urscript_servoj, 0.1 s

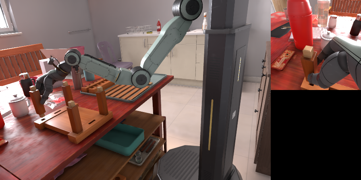R joints -54 34 87 -5 -73 54, 512 628 136, -11 56 -82, 98 19 0, 14, tips 20 33 149, 20 78 150, 8 54 76, -14 52 67. Torso joints 511. Base. Camera -407 902 469, 65 -66 -36, -73 -68 -9
servoj([-0.9366, 0.6004, 1.5148, -0.0789, -1.2691, 0.9449])
rq_move(223)
set_thumb([0.020, 0.033, 0.149])
set_index([0.020, 0.078, 0.150])
set_middle([0.008, 0.054, 0.076])
set_ring([-0.014, 0.052, 0.067])
set_torso([0.511])
set_base([0.000, 0.000, 0.0000])

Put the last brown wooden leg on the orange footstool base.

servoj([-0.9373, 0.5988, 1.5153, -0.0805, -1.2652, 0.9465])
rq_move(255)
set_thumb([0.022, 0.051, 0.144])
set_index([0.023, 0.061, 0.145])
set_base([0.000, 0.000, 0.0002])
